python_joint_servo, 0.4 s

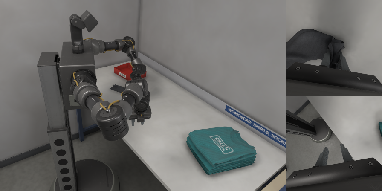R joints 129 76 -114 142 -72 24 73, 329 -342 271, 1 34 -94, 100 -5 0, 39. L joints 85 31 -120 108 -71 -15 -9, 440 289 16, -1 19 -98, 7 -98 -19, 23. Torso joints 791. Base. Camera 100 -1268 1046, 22 82 -53, 97 -23 6
right.servo_j([2.255, 1.334, -1.989, 2.481, -1.259, 0.414, 1.276])
right.gripper.move(0.039)
left.servo_j([1.488, 0.548, -2.088, 1.883, -1.245, -0.266, -0.164])
left.gripper.move(0.023)
torso.move(0.791)
base.move(0.000, 0.000, 0.000)

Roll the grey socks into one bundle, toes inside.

right.servo_j([2.255, 1.331, -1.989, 2.482, -1.258, 0.414, 1.280])
left.servo_j([1.489, 0.573, -2.085, 1.891, -1.229, -0.269, -0.187])
left.gripper.move(0.020)
